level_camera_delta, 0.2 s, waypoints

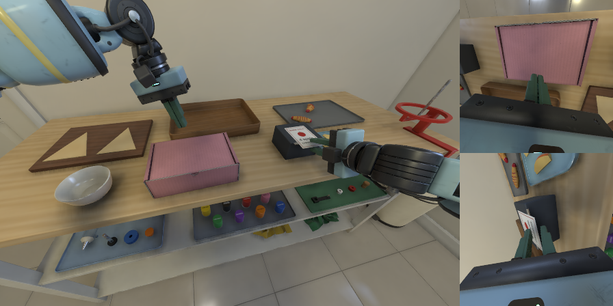R 258 288 363, -20 45 87, 11 89 -44, 19. L -129 207 359, 24 97 0, -97 24 -1, 1. Base. Head 1 41. Camera 366, 0 66 75, 100 0 0

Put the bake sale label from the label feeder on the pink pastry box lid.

R500486500500499500494 L500500500500500500505 B500500500
